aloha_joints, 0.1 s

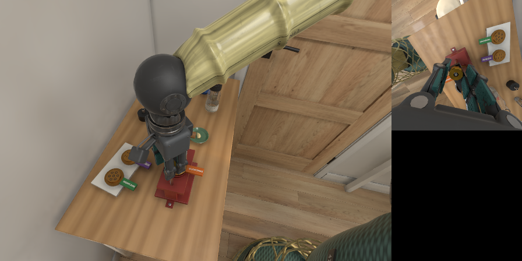R joints 149 11 45 104 147 63 168, 636 51 214, 0 0 -100, 91 -41 0, 36. Torso joints 457. Camera 489 228 628, 28 -56 -78, -85 -52 7
[2.601, 0.189, 0.787, 1.820, 2.573, 1.102, 2.929, 0.32, 0.457]

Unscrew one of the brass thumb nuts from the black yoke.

[2.599, 0.189, 0.785, 1.824, 2.570, 1.097, 2.930, 0.32, 0.457]
